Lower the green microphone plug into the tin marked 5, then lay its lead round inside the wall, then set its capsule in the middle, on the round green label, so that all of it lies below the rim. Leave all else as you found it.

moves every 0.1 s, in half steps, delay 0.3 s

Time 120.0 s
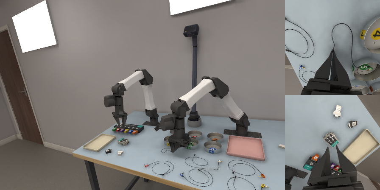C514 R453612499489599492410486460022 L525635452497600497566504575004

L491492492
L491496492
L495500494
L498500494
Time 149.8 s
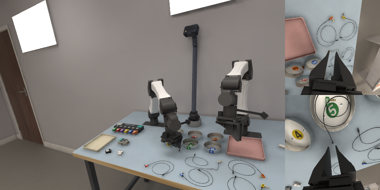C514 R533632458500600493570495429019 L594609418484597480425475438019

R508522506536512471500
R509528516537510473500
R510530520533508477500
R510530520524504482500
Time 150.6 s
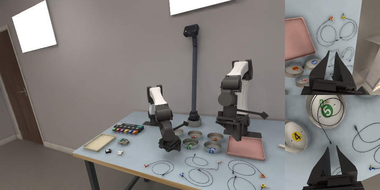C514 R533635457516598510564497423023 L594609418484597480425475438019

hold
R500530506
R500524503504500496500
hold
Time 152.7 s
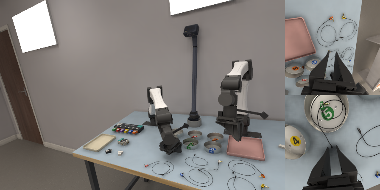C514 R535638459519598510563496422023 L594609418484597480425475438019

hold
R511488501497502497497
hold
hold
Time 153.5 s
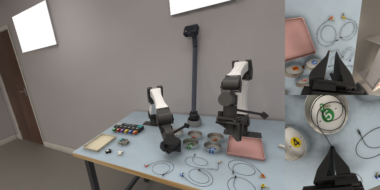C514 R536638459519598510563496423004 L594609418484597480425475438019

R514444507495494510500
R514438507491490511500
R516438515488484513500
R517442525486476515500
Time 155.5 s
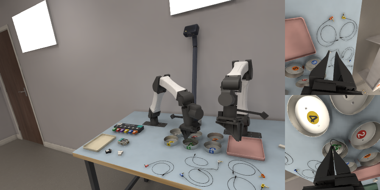C514 R549630474510599494558499581004 L594609418484597480425475438019

R539506484493386483500
R533508489495406486500
R527508495498432491500
hold
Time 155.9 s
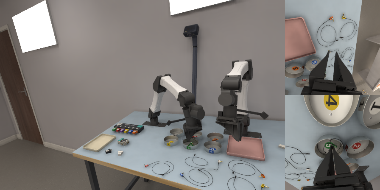C514 R554631471519598499504500600004 L594609418484597480425475438019

hold
R513506502503484497500
hold
R510506499
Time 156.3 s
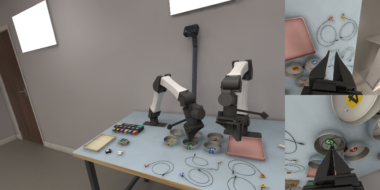C514 R556631471522598502479503598004 L594609418484597480425475438019

R515506490503496497500
R520504477503500500500
R522506467
R519508464503502500500
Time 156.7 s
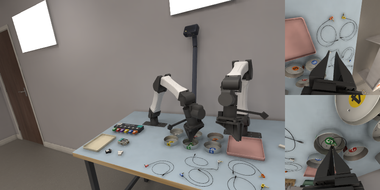C514 R556631470522597503476503597004 L594609418484597480425475438019

R510512478503504500500
R500518494
R495522510507506502500
R490526516
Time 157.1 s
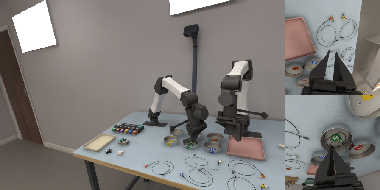C514 R559631464523597501477505597004 L594609418484597480425475438019

R490528522504504502500
R490530522
R495518515499504499500
R503500503492504497500
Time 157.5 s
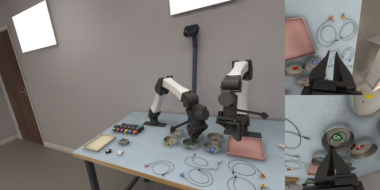C514 R558633466522597502478503597004 L594609418484597480425475438019

R506490495
hold
hold
R505486493492502497510
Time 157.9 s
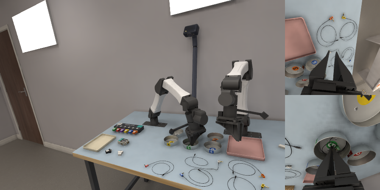C514 R557637469521598504479500598004 L594609418484597480425475438019

R503486495493502498509
hold
hold
R502480496493500498500
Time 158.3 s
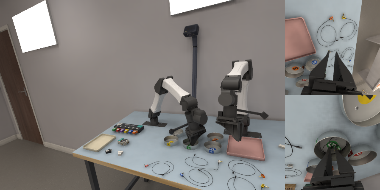C514 R557637468522598503479502598013 L594609418484597480425475438019

R502470496492498499500
R500446497490492501500
R496414498487484503500
R486382505484472509500
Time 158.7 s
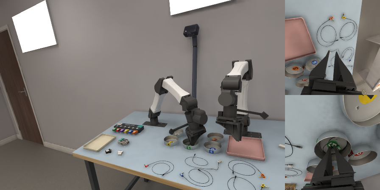C514 R557637468522598503479502598013 L594609418484597480425475438019

R470352511477460513500
R442348528474456515500
R409366551473456518500
R381400571478462520500
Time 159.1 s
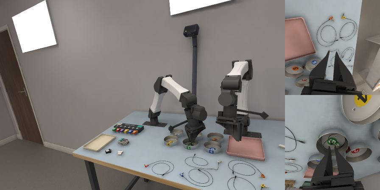C514 R556627468520598500472506596013 L594609418484597480425475438019

R361442588484470525500
R357472583489482523500
R374490569490488519500
R405496552492492515500
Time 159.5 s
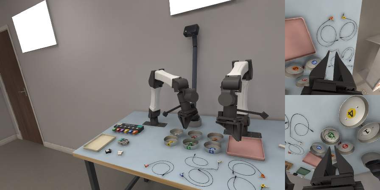C514 R544609476516598489456517588013 L594609418484597480425475438019

R436498533492494509500
R461500516
hold
R486500499494498502500
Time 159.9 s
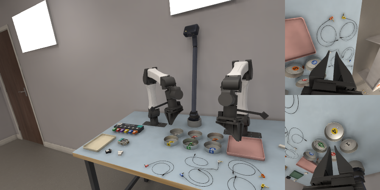C514 R528608486509599487452516586013 L594609418484597480425475438019

hold
hold
R493494495
hold
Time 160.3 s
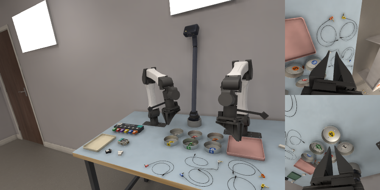C514 R526609488508599487451515586013 L594609418484597480425475438019

hold
hold
hold
hold
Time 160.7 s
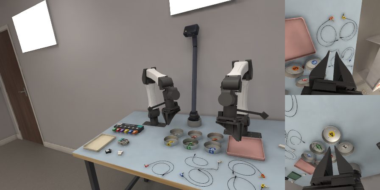C514 R526609488508599487451515586013 L594609418484597480425475438019

hold
hold
hold
hold
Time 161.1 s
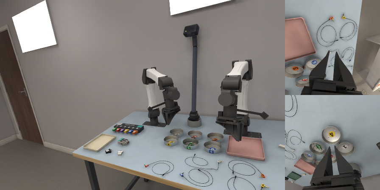C514 R526609488508599487451515586013 L594609418484597480425475438019

hold
hold
hold
hold
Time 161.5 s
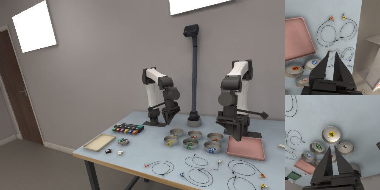C514 R526609488508599487451515586013 L594609418484597480425475438019

hold
hold
hold
hold
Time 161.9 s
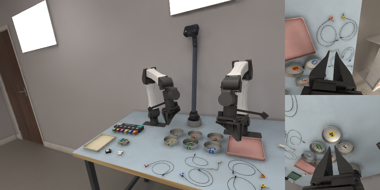C514 R526609488508599487451515586013 L594609418484597480425475438019

hold
hold
hold
hold
